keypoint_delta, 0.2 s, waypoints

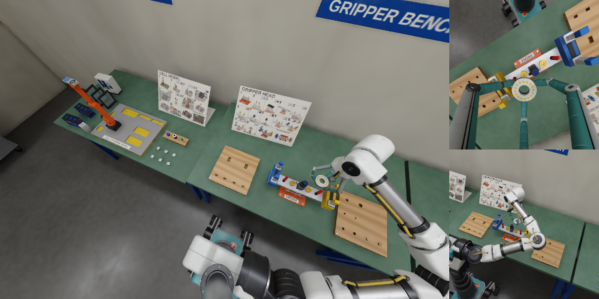R 432 726 226, 1 100 0, -10 0 99, 51, tips 0 -31 199, 27 16 199, -28 16 199. Base. Camera 972, -1 88 47, 100 1 0

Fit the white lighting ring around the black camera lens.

R471512508497500514500499485t500510498i486492497m515492496 B500500500
